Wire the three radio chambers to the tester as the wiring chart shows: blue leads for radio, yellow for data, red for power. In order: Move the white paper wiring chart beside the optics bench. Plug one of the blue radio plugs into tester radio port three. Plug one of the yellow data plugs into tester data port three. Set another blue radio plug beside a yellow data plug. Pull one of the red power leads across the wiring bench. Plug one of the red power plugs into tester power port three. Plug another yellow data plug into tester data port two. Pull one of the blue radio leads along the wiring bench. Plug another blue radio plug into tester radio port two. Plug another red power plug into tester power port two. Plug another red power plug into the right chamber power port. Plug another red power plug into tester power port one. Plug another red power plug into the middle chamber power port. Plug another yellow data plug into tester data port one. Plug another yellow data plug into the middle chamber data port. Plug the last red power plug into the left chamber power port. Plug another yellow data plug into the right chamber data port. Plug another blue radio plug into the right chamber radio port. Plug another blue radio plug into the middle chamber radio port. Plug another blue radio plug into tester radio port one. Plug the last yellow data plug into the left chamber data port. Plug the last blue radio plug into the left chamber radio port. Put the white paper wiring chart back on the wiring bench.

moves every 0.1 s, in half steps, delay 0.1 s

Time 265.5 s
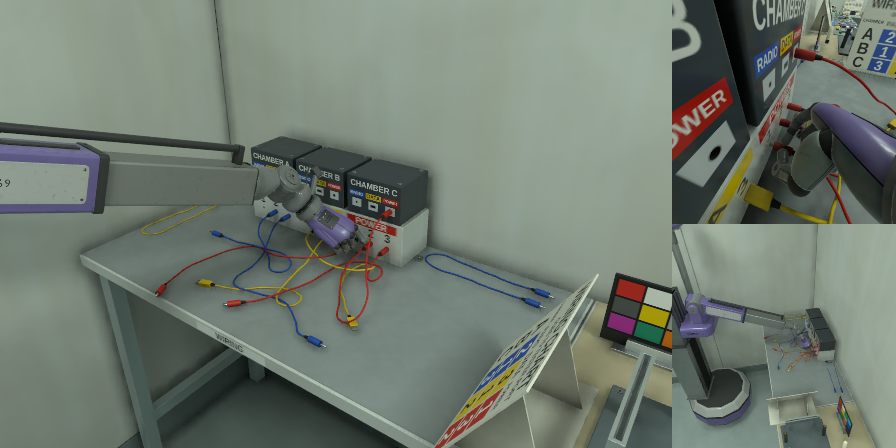C527 R504658534526585546579508439000t517537605i522557604m507532570r492529564l483530557e450607508

R500498500495500504500t500499500i498501500r500500501l500500501
Rt500499500i499501500r499500500l500500501
R499498497t500498500i499502500r499500500l501500500
R496506495r500500499l500500499
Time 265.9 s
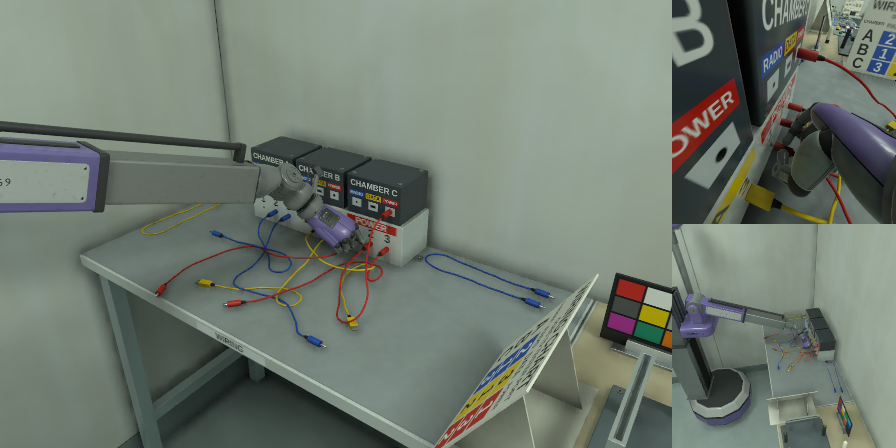C527 R504658534525586544579508439000t517536605i519558604m507532570r492529564l482530557e450606509

R493512493t500496500i499503501
R494512491t499494499i499507501m500500503r500500504l501499504
R494504491t500495499i499507501m499502511r500499506l500501509
Rt501498500m499502509r499501509l500501507
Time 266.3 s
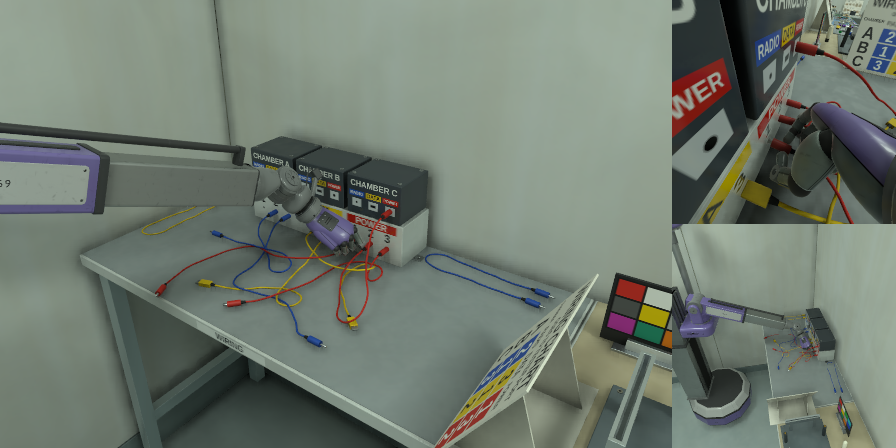C527 R503660533525586544579508439002t516530604i518563605m507532572r492529566l482530559e450608508

Rt501501500i500501500m499502507l500502509
Rt501502500i500498500m500503508r499503507l500502507
Rt500505499i500495499
Ri501495499m500502505
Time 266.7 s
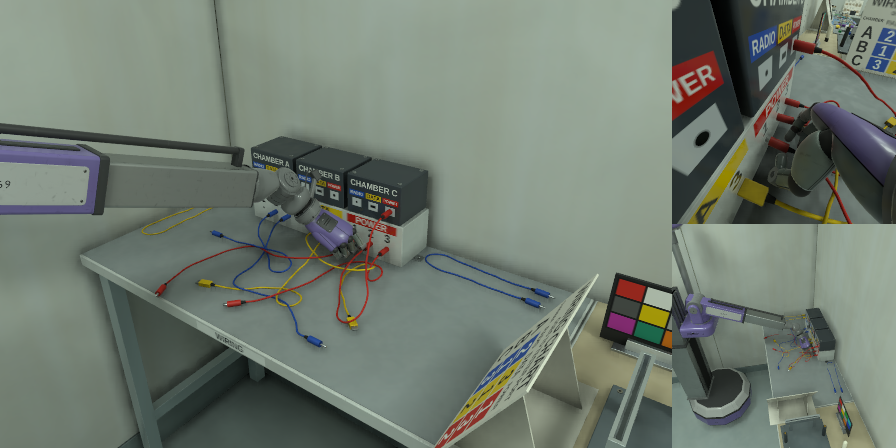C527 R502660533525586544579508439003t518531604i518564605m507536585r491531577l482532569e449608508

Rt500503500i501495499
Rt500502500i501495499
Rt500497500i500496499
Rt500500499
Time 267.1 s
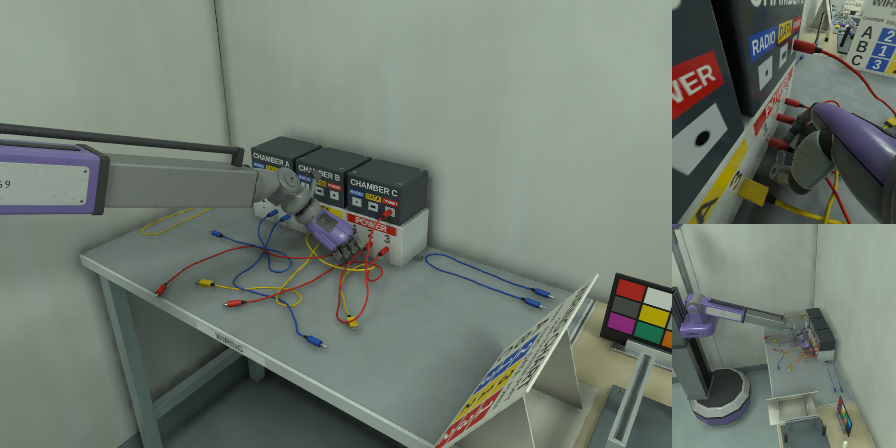C527 R502660533525586544579508439000t517534604i519559604m507536587r491532578l482532570e449608508

Rt501508496i501493496m500499496r500499496l501499498
Rt502515492i503489492m500498496l502499496
Rt502514492i503488491m500498496r500499496
Rt501516492i503486491m500498496r500499496l502500496
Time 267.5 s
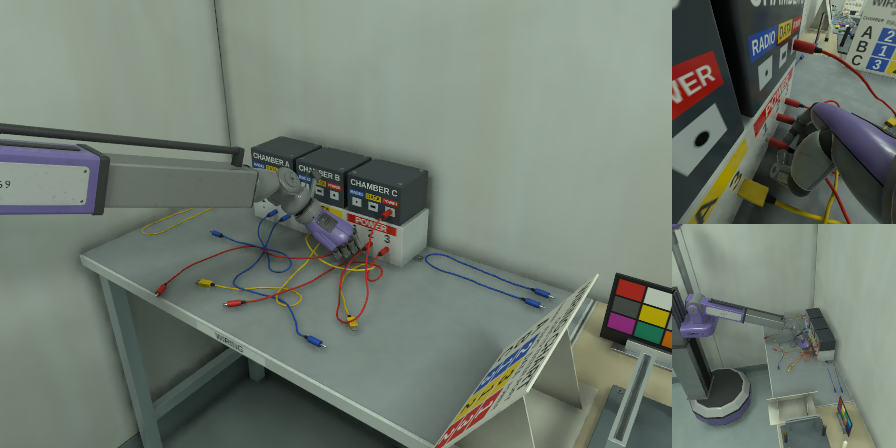C527 R502660533525586544579508439000t518535603i519557603m507535583r491531575l482531567e449608508

Rm500498496r500499496l502500496
Rm500499496r500499496l501499496
R501496498i503485490m500499496r500499496l501499496
R500494500t502514491m500499496r500499496l500500496
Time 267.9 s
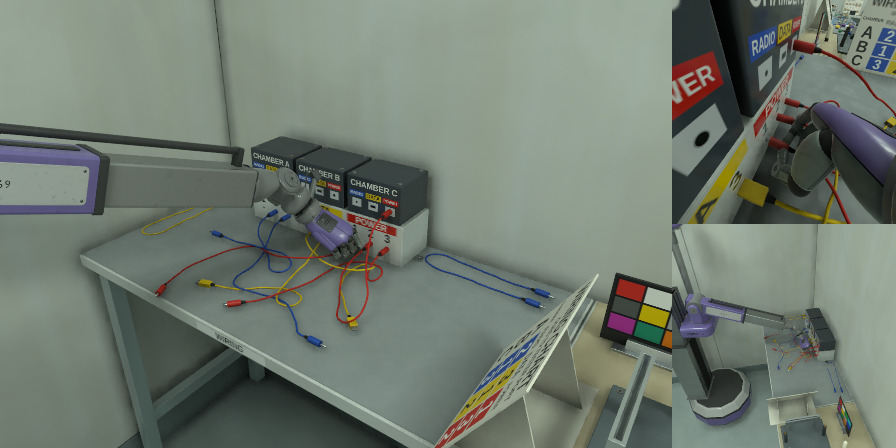C527 R502660533525586544579509439000t517537604i519558604m507533579r491530571l483531562e449608508

Rm500499496r500499496
Rm500499496r500500496l500500498
Rm500499496r500500496l500500499
hold
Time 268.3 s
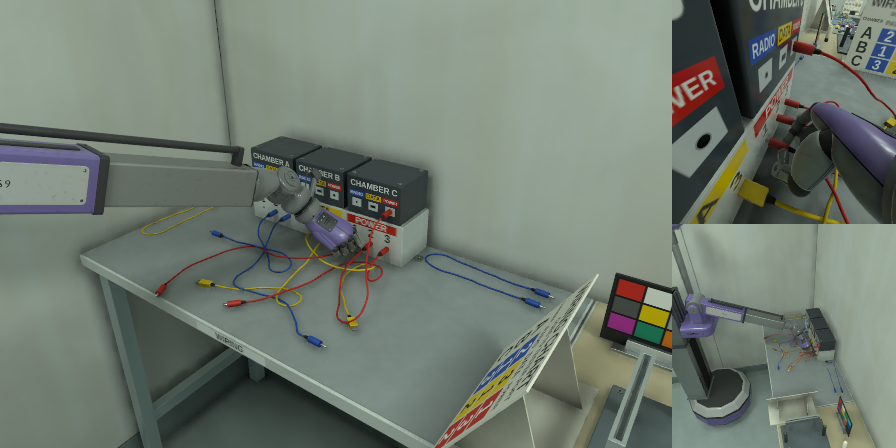C527 R502660533525586544579509439000t517537604i519558604m507532573r492529566l483531557e449608508

Rm500501498r500500496
R500496500
R502494501
R503492502
R504494505
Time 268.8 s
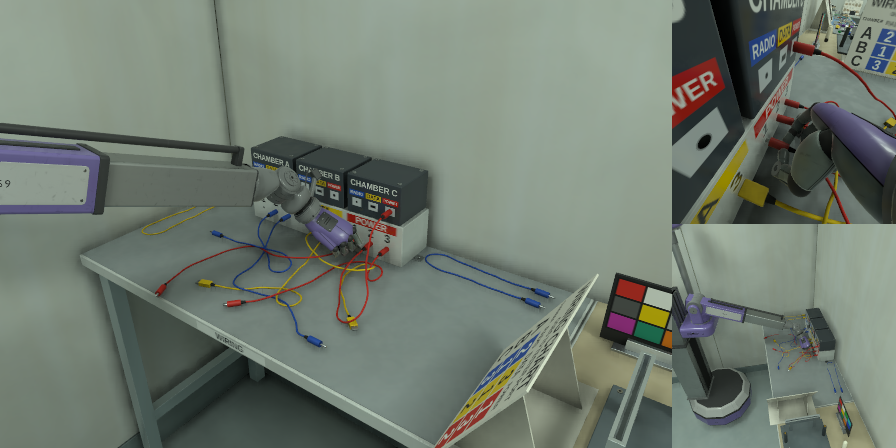C527 R502660533525586544579508439000t517537604i519558604m507533571r492529564l483531557e449607508

R506496509
R507498511
R509498513
R509498515500498500500
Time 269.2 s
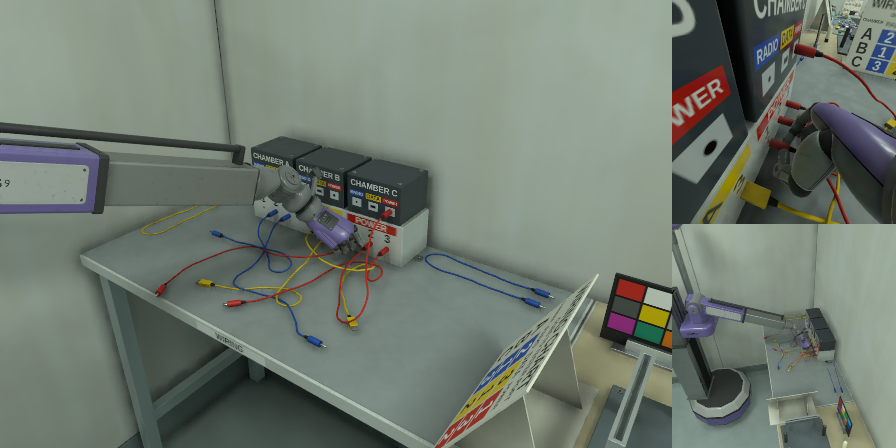C527 R503659533525586544579508439000t516537604i519558604m507533571r492529564l483531557e450607509

R508500514
R505498510
hold
hold
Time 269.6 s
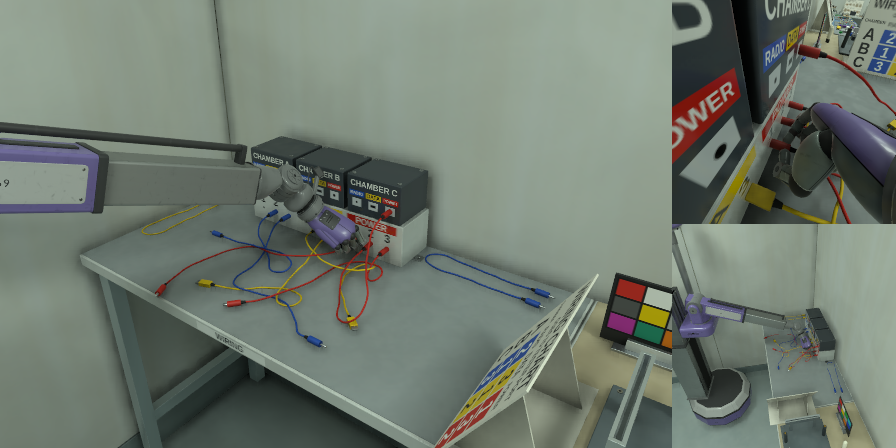C527 R504659534525586544579508439000t515537603i519558604m507533571r492529564l483531557e451607510

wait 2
R502500504t503507496i502492495m500500499r500500499
R499500502t501500500i501500500m499500500r500500501l501500500
R498498499t500499500i499500500m500500501r499500500l500500499
R498496499i499500500m500500501r500500499l499500500
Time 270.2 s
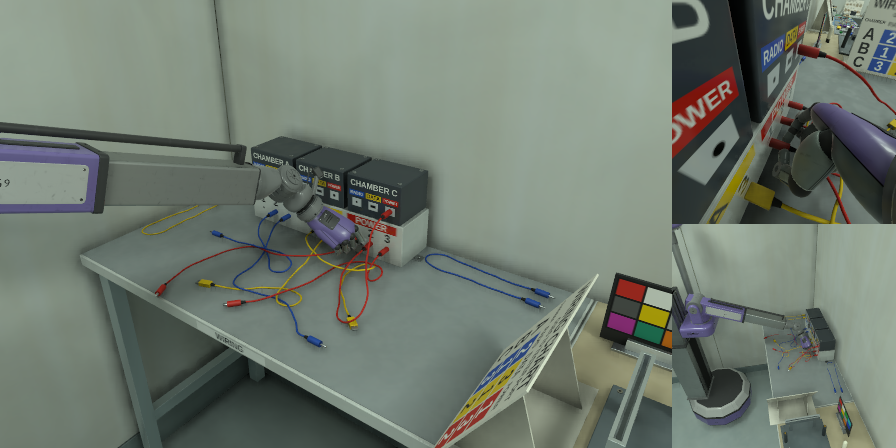C527 R503659534524586544579508440000t516536604i519560604m506533571r492529565l483531556e450607510

R499492497t499499500i499500500r500500499l500500501
R497488493t500498500l500500501
R492474486t500495499i500504500r500500501l501500501
R489460479500498500500t501497500i500502500m500501503r500500503l501500504
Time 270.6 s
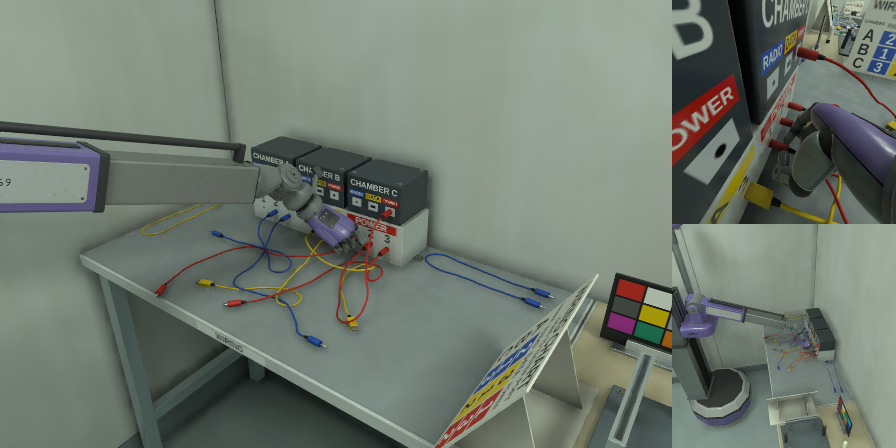C527 R503657533524586544579508440000t515533604i518561605m507533571r492529565l482531557e450605509

R487458475499488502500t501498500i500503500m500500506r500501506l501500505
R484464473497474501500t501500500m500500507r500501506l500501509
R476466466494456501500t501500500m500501504r500500505l500501505
R468462457494442501500m500500506r500500505
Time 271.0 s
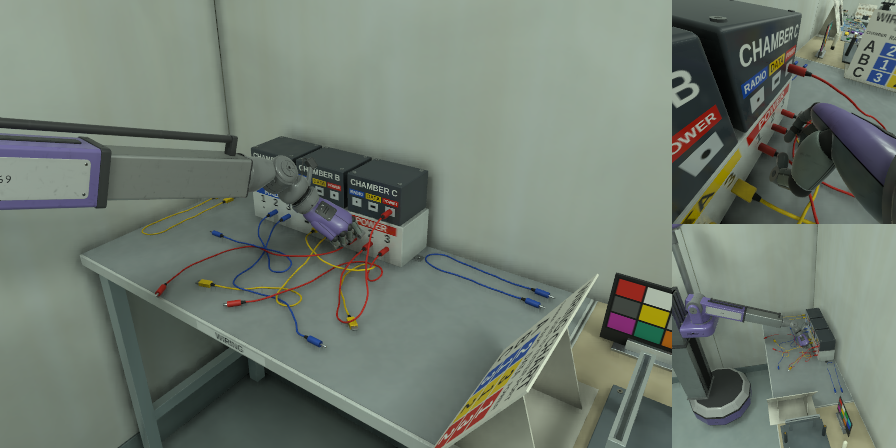C527 R499649527514588545590508457002t517531604i518564605m507533578r492529573l482531565e447598500

R462464448493434500500m500501506r499501503l500501502
R457470447493432500500r499502504l500501506
R453478447493430500500m500501503
R449482447493430500500m500501502l500501502
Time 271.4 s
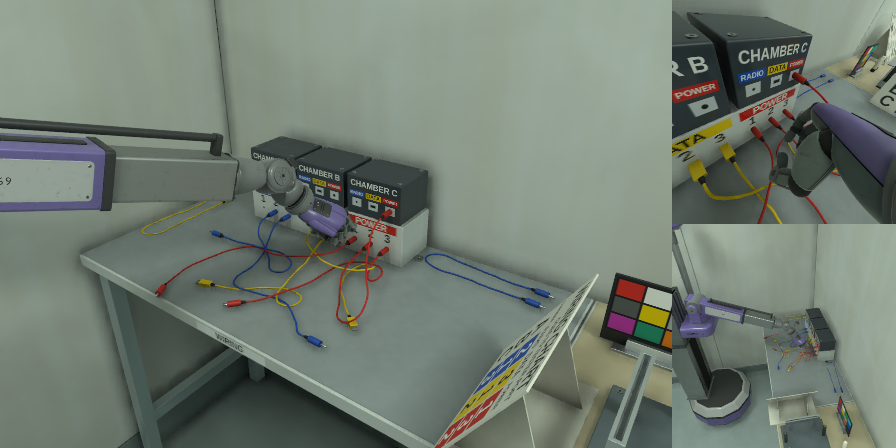C527 R489644518494590543600507500003t517531604i518564605m507534584r491531578l482532569e446592481

R447486445494430499500m500501502l500501502
R446490447494432499500m500502501
R445496449495432497500m500502501
R443500448493432496500m500502501l500500501
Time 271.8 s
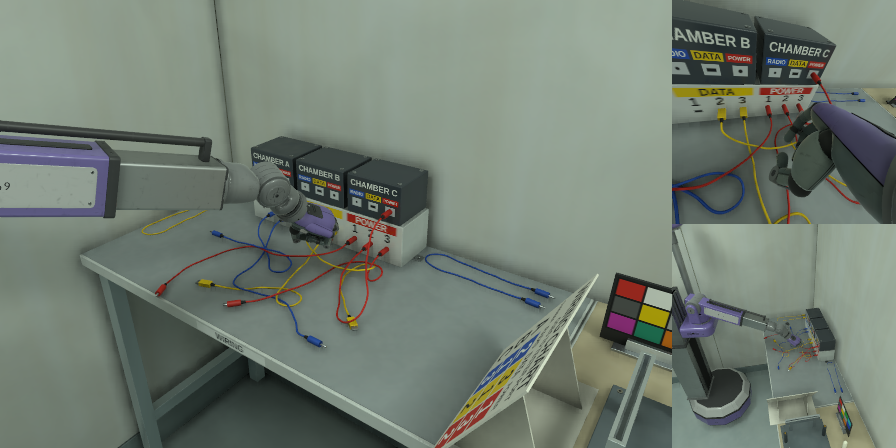C527 R480643509480592533592506538004t517531604i518564605m507536586r491531578l482532570e445590465

R442502449493432496500
R441504451495430497500
R441508451495430497500
R443512452496430495500
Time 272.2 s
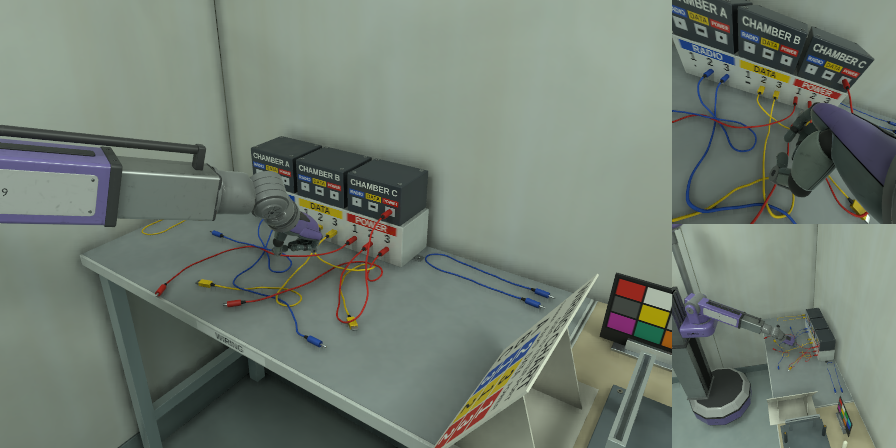C527 R468644499472594519566505575004t517531604i518564605m507537586r491531578l482532570e445589455

R443516455496432495500
R446520459499430494500
R448526463499430494500
R450530466499432494500
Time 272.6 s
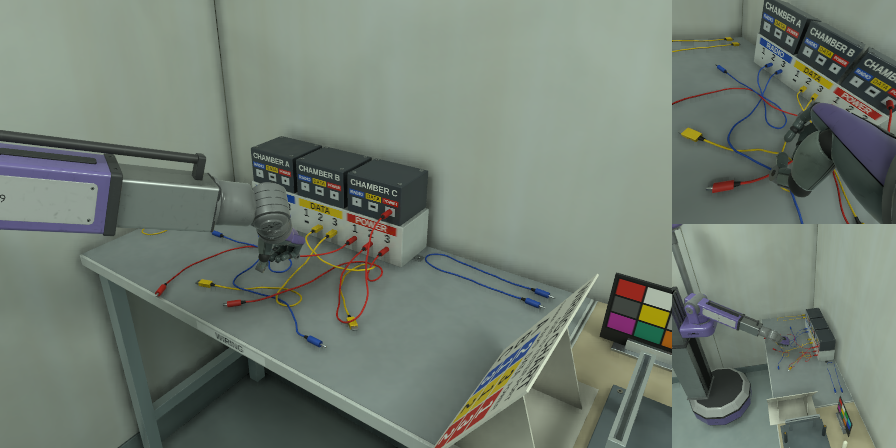C527 R458648491472596504527503596004t517531604i518564605m507537586r491531578l482532570e446592450

R458534473498438496500
R466534479499448497500
R478528486499460497500
R485522490501472498500
